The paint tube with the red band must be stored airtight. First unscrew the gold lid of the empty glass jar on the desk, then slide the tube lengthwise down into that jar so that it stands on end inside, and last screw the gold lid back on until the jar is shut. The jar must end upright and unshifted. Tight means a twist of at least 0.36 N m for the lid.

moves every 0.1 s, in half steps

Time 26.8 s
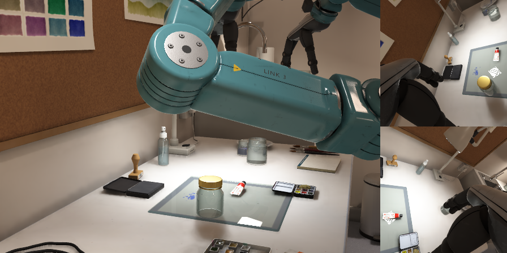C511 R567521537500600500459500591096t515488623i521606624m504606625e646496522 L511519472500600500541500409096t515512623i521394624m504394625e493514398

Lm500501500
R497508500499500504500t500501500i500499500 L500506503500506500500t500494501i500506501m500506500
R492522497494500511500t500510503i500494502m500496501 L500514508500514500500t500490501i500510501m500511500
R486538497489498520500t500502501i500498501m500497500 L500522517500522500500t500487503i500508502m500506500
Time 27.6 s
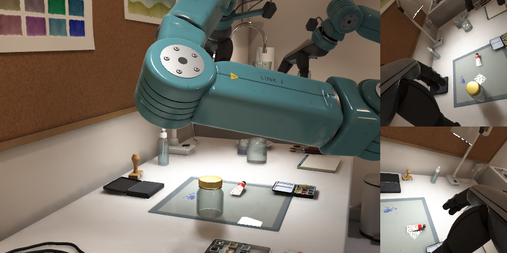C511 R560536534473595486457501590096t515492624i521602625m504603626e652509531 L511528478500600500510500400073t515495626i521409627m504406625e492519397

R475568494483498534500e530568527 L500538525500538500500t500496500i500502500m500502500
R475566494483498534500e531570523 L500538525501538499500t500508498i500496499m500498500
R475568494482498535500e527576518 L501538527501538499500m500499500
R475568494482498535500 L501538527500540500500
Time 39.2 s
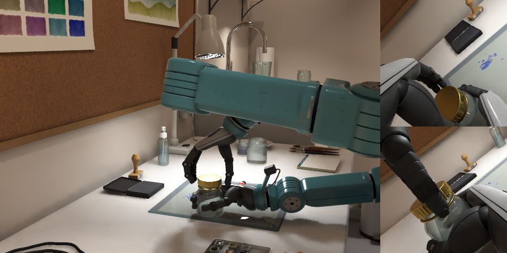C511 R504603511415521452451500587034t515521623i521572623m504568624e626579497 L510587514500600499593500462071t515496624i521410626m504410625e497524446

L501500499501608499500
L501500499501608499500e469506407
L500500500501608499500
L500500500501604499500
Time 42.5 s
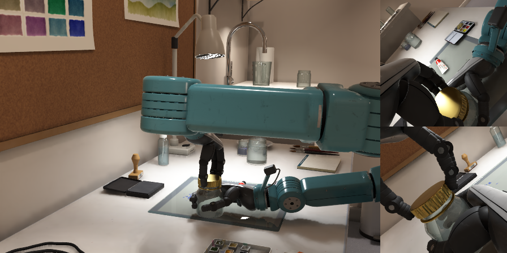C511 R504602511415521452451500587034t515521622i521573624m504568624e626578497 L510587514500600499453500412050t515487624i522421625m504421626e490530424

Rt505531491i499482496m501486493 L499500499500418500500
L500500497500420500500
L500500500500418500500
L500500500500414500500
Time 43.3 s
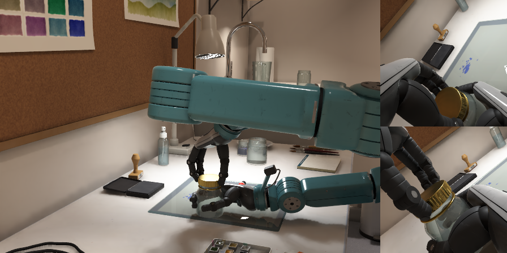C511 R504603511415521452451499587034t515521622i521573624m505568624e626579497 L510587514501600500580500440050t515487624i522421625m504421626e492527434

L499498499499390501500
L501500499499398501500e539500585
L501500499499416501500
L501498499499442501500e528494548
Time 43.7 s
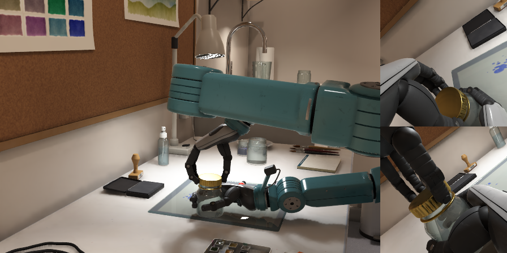C511 R504602511415521452451500587034t516521622i521573624m505568624e626579497 L510586514500600501600500503050t516487624i522421625m504421626e499527451

L501496499497472500500
L501492499e507480507
L501488499e504476501
L500490500e503480500
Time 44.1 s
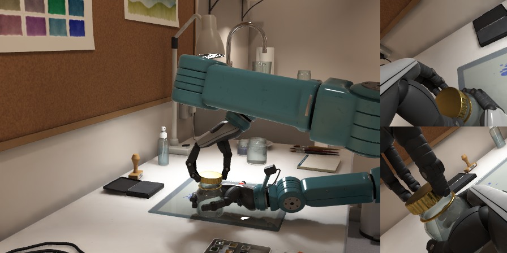C511 R504602511415521452451500587034t516521622i521573624m505568624e626579497 L510585514500600500599500510050t516487624i522421625m504421626e502523454

L500494500500500500500
Li499510499m501507498
hold
hold
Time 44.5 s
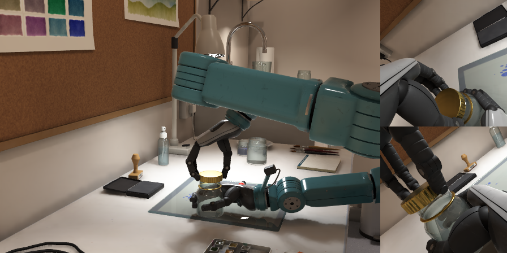C511 R504603511415521452451500587034t516521622i521573624m505568624e626579497 L510584514500600500599500510050t516487625i521422625m504421626e502522454

L499480501
L494462506500502500500e504474499
L477466528500508500500e510466504
L459482555500514500500e514480514
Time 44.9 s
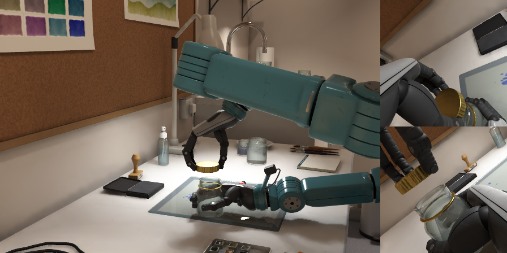C511 R504602511415521452451500587034t516521622i521573624m505568624e626579497 L507578518500600500600500507050t516487625i521422625m504421626e503518454

L445498572500516500500e517498523
L440508576500518500500e517518528
L440522576501520501500
L443540571501522501500
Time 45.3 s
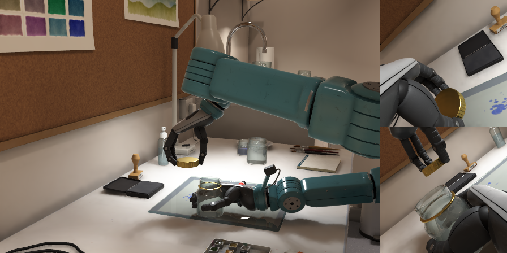C511 R504603511415521452451500587034t516521622i521573624m505568624e626579497 L495581534501600499600499493050t516487625i521422625m504421626e507521460

L460564551501518501500
L479582527501514501500
L491584511501510501500
L497572503503506500500
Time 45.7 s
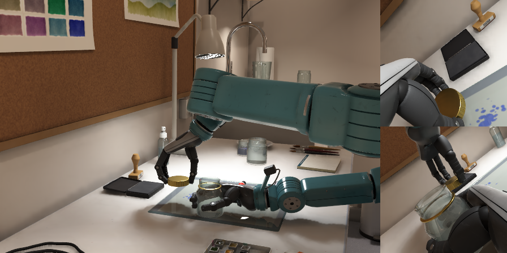C511 R504603511415521452451500587034t516521622i521573624m505568624e626579497 L490597539500600499599500484050t516487625i521422625m504421626e509530464

L500556500
L500542500501502501500
L500532500e504510504
L500526500
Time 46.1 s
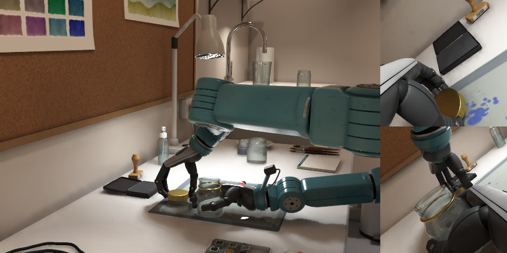C511 R504603511415521452451500587034t516521622i521573624m505568624e626579497 L490606539500600500599500483050t516487625i521422625m504421626e510535465

L500514500
hold
hold
Lt500487498i499507499m501506498
Lt500496500i500502500m500502500
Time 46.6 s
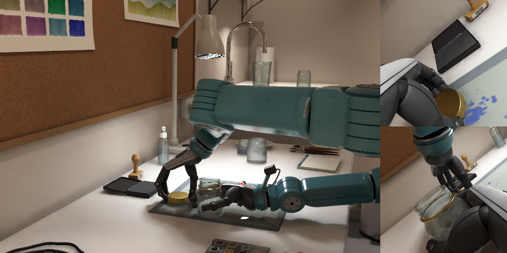C511 R504603511415521452451500587034t516521622i521573624m505568624e626579497 L490607539500600500599500483050t516487624i521422625m504421625e510536465

Lt500501500i500499500m500499500
Rt503531491 Lt500501500
Lt500501500i500498500m500498500
Lt500502500i500497500m500497500
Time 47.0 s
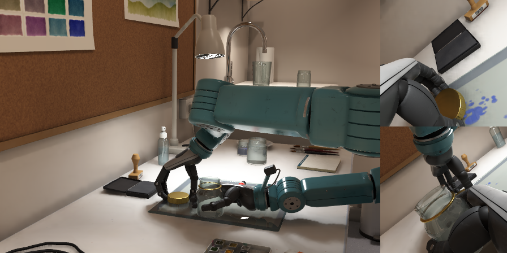C511 R504603511415521452451500587034t516521622i521573624m505568624e626579497 L490607539500600500599500483054t516489625i522420625m504420625e510536465

Lt500505500i500493500m500493500
Lt500508500i500491500m500489500
Lt499506500m500489500
Lt499503500
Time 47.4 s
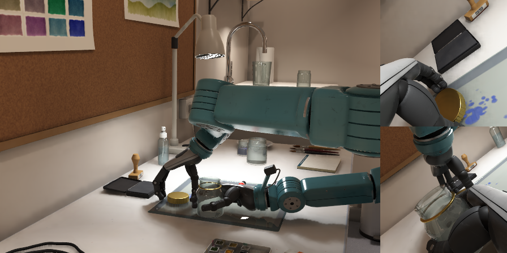C511 R504603511415521452451500587034t516521622i521573624m505568624e626579497 L490607539500600500599500483071t516496625i522411625m504408625e510536465

L500498500m501496499
L500480500m500502500
L501456501m500504500
L504434501
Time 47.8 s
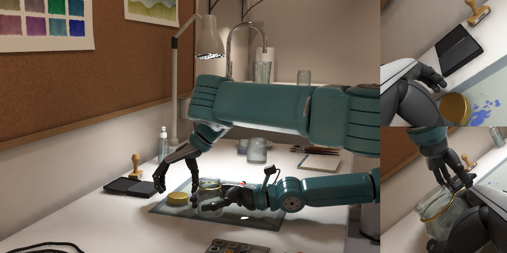C511 R504602511415521452451500587034t516521622i521573624m505568624e626579497 L490601539500600500599500483071t515496625i522411625m504409625e509534464

L511424506500502500500
L537436523500506500500e514464511
L565456537499510499500
L582478548499512499500
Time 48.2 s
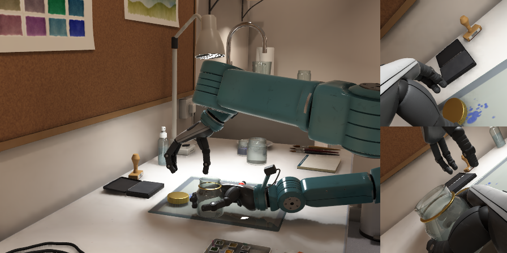C511 R504603511415521452451500587034t516521622i521573624m505568624e626579497 L500589545500600500598500478070t515496625i522411625m504410625e512527467

L586494550500514500500
L588500551500514500500
L589500552500514500500e564504544
L589500552500514500500e569500541
